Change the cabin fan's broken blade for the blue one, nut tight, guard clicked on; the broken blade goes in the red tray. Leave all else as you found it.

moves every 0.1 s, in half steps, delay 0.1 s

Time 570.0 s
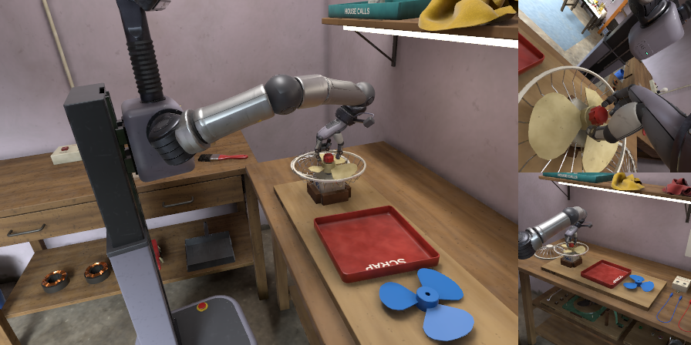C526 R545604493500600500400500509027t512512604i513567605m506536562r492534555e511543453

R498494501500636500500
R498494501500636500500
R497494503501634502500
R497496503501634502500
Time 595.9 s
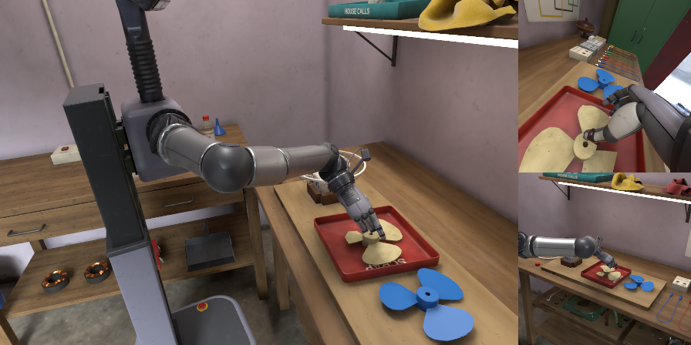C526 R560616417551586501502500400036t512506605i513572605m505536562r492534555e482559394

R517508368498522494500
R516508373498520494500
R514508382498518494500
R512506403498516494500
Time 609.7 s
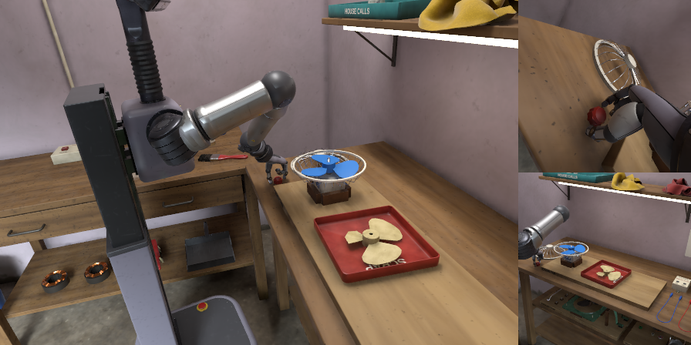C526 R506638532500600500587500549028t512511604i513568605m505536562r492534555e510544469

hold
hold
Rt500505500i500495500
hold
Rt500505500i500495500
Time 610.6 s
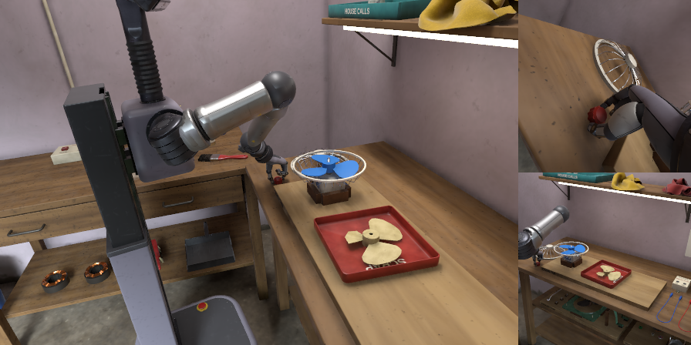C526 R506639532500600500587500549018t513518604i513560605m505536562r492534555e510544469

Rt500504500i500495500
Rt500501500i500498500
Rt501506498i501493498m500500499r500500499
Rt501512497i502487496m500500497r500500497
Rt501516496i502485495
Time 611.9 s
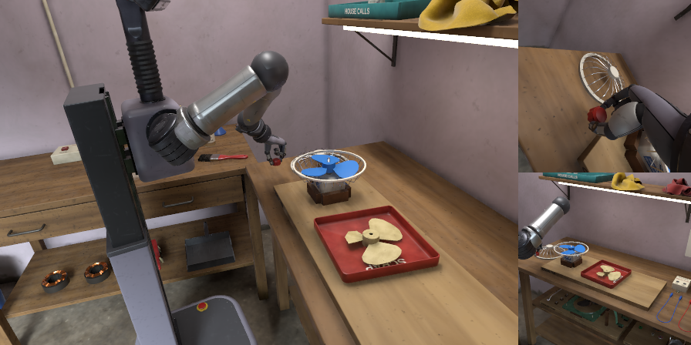C526 R506618532500600501587499549014t512520604i513556605m505536555r492534550e505531463

R519384480m500501499r500501498
R540404459
R561432437
R576464422
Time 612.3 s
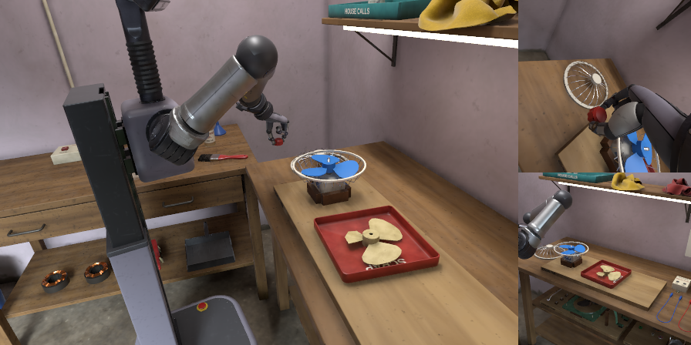C526 R511599528500600500587499549014t512520604i513556605m505537553r492535548e499521450

R584484414t502516496r500501499
R587496413
R587500413e494544404
R587500413
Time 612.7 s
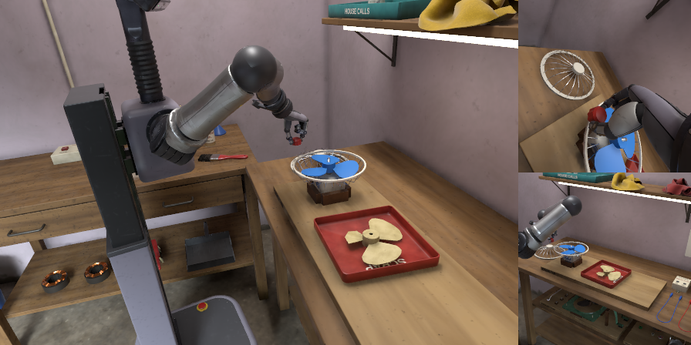C526 R526596513500600501587500549014t513520604i513556605m505537553r492536547e498524432

R586500413498500501500
R581500419
R566504433
R545514454
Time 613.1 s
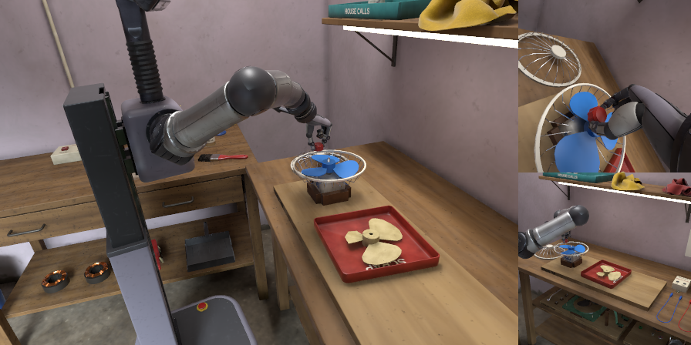C526 R540596498500600500587500549014t513520604i513556605m505537553r492536547e496532418

R526516474
R511514488
hold
R500502500
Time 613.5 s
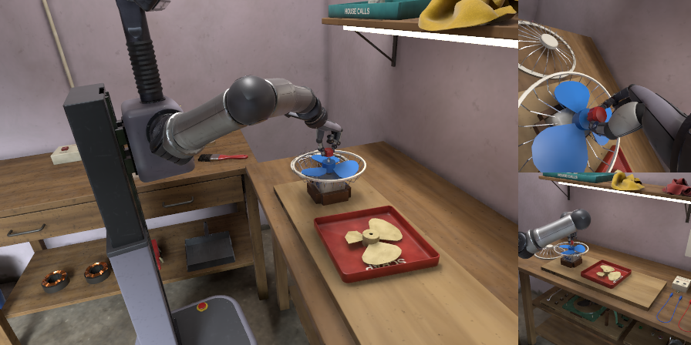C526 R545599493500600500587500550014t513520604i513556605m505537553r492536547e495535414

hold
hold
R499500502501500498500
R501502502
R501504502
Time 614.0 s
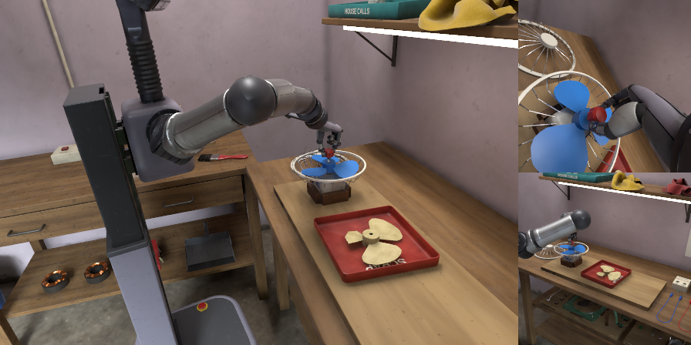C526 R545599493500600500587499549014t513520604i513556605m505537553r492536547e495535414

R501506502
R499508502
R499510502
R498510501
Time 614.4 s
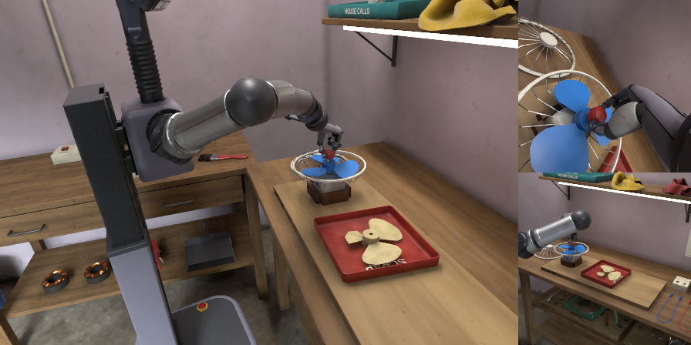C526 R546600493501600501587499549014t513520604i513556605m505537553r492536547e495536414

R498510501
R498510501
R499506502500506500500
R499504502500544500500
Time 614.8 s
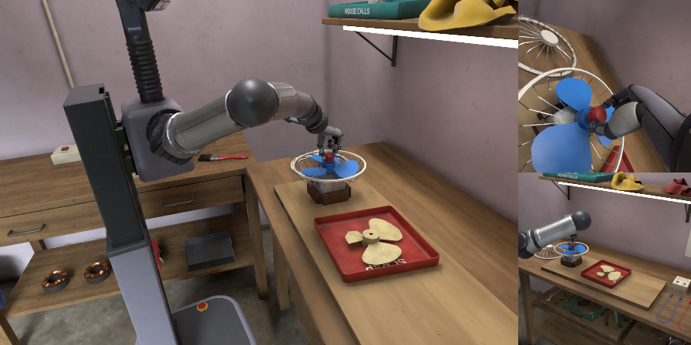C526 R546602493501600501587499549014t513520604i513556605m505537553r492536547e496536415

R498500501500588500500e521470559
R498500501500620500500
R498500501499632498500
R498500501499634498500
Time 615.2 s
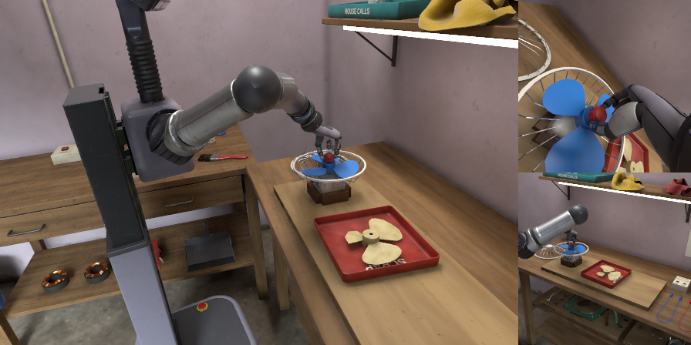C526 R545603493500600500600500501014t512520604i513556605m505537553r492536547e498532423

R498500501498636499500
R498500501498636499500
R496500501498636501500
R496500501500634500500
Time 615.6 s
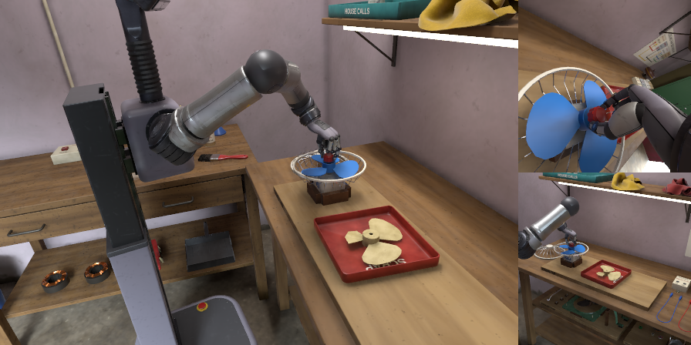C526 R545603493500600499570499428014t512520604i513556605m505537553r492536547e503528443

R496500501500634500500
R496500501498634501500
R497500503498634501500t503516496e513536559
R497500503500634500500
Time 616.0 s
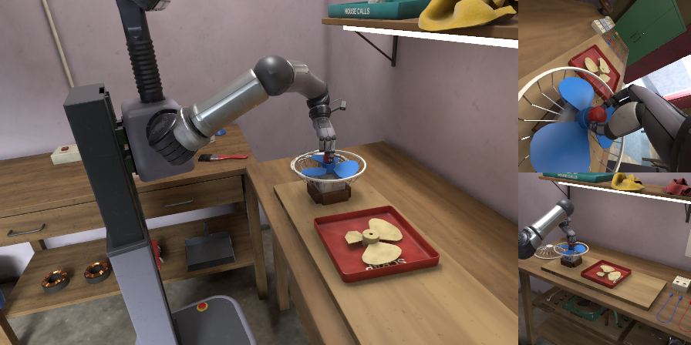C526 R545603493499600499496499400014t512520604i513556605m505537553r492536547e507533457

R497500503499634498500
R497500503500634500500
R499500502500634500500
R499500502500636500500
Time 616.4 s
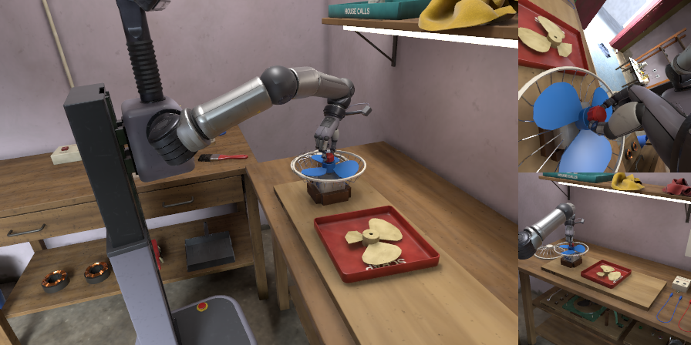C526 R545603493499600499425499433014t514520604i513556605m505537553r492536547e509540462

R499500502500636500500
R499500502500636500500e510522410
R498500501501636502500e506530382
R500500500501636502500e495534364
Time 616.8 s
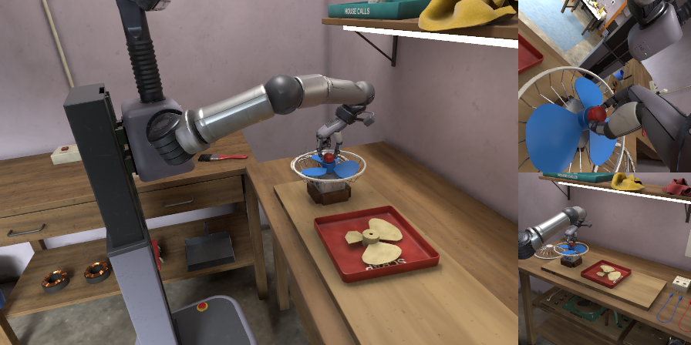C526 R545603493499600500400499508014t514520604i513556605m505537553r492536547e511544454

R500498500500636500500e480522362
R499498502502636499500
R499498502501636498500
R500500500502636499500
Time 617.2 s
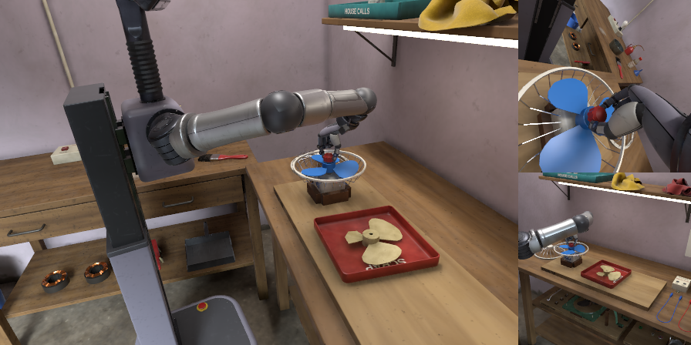C526 R545603493499600500437500577014t513520604i513556605m505537553r492536547e509547432

R499500502502628499500
R499498502504590501500
hold
R499498502502516499500
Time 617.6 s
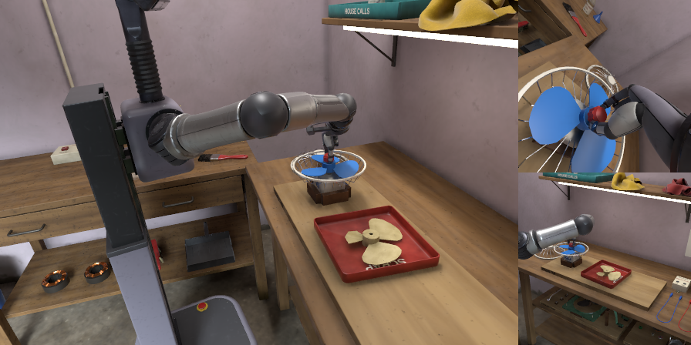C526 R545603493500600501498499600014t513520604i513556605m505537553r492536547e501543417

R499498502500504500500
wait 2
Rt502508498i501493498
R499500502500498500500t500499500i500499500
R498498501498496501500t500498500i500502500
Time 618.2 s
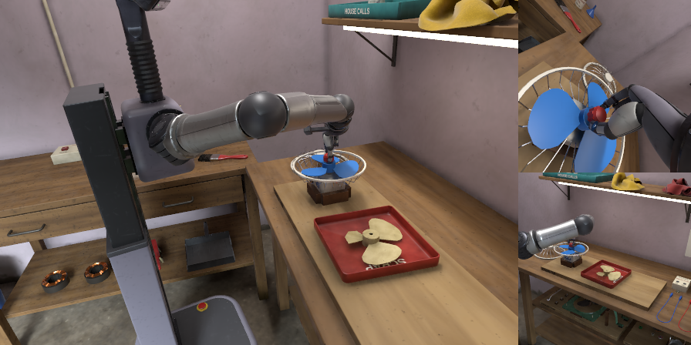C526 R545603493500600502502498600014t513520604i513557605m505537553r492536547e500543415

R496498499498486501500t500498500i500503500
R498498499498452499500t500497500i500504500
R498498501498410499500t500493500i500508500m500500502r500499502
R499500502500382500500t500494500m500500505r500499504
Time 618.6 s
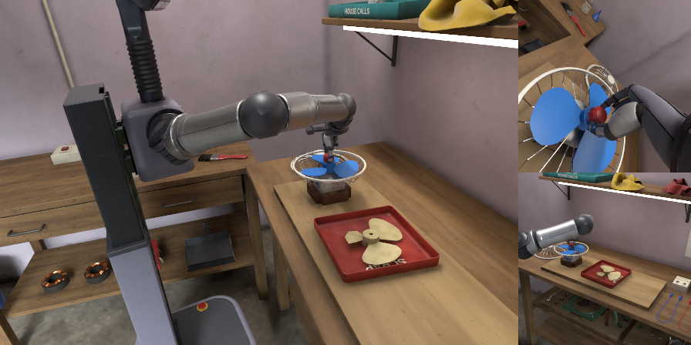C526 R545603493500600500492500600018t513518604i513560605m505537553r492536547e501544417

R499498504501368502500t500496500r500500505
R497498503502366501500m500500505r500499505
R497498503502364499500i499500500m500500504r500499505
R496498501500366500500m500499504
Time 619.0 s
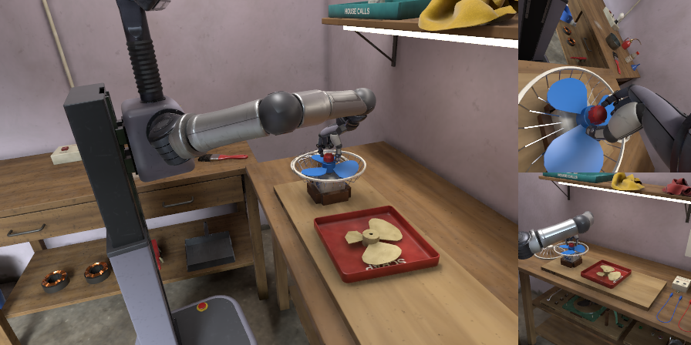C526 R546603493500600500427500569027t513512604i513567605m505537558r492535551e509548432

R496498501500366500500
R496498501498366501500r500500501
R496498501500364500500
R497496503499364498500e488462568
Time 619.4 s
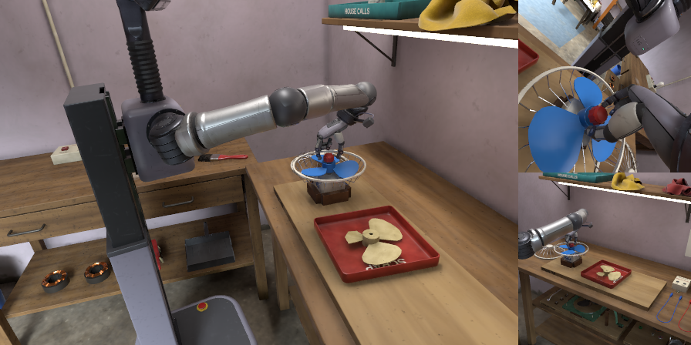C526 R545603493500600500400500495027t513512604i512566605m505536562r492534555e513550451

R497496503499366498500e479438556
R496496501498366499500e469420544
R496498499498366501500e466420526
R498498499498366501500
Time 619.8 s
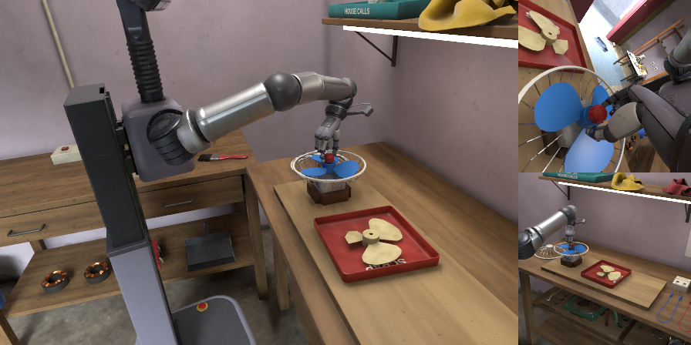C526 R545603493501600500434500425027t513512604i512566605m505536562r492534555e510541461

R498498499500366500500
R498498499500366500500
R498498499500366500500
R496496501500366500500
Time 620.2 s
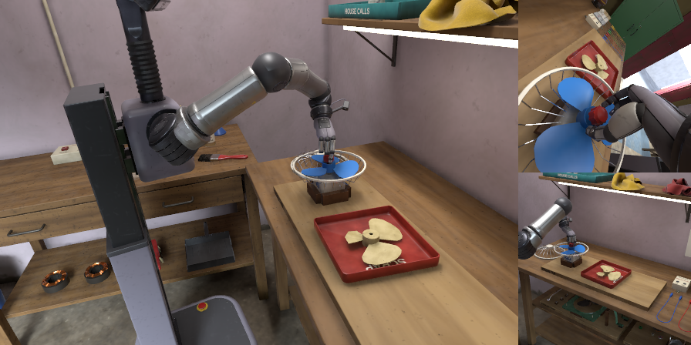C526 R546603493500600500509500400027t513512604i512566605m505536562r492534555e505530458

R497496503500366500500
R497498503500366500500
R498498501499366498500
R498498501499366498500
